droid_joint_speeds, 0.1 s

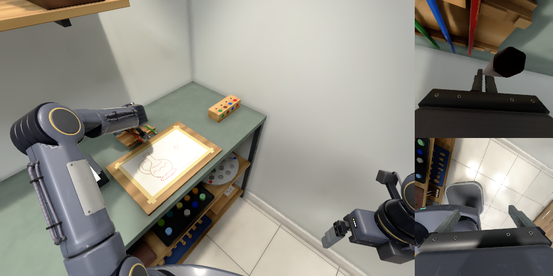R joints -16 -21 -8 126 -23 80 13, 241 -270 166, 0 0 -100, 0 -100 0, 110. L joints 26 42 14 80 -100 58 -65, 593 544 66, 28 77 -57, -95 29 -8, 6. Torso joints 451. Base. Camera 51 17 627, 69 14 -71, 20 -98 0

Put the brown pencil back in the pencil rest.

[0.00, 0.00, 0.00, 0.00, 0.00, 0.00, 0.00, 0.00, 0.13, -0.07, -0.14, 0.36, -0.83, -0.44, 0.51, 1.00, 0.000, 0.000, 0.000, 0.00]
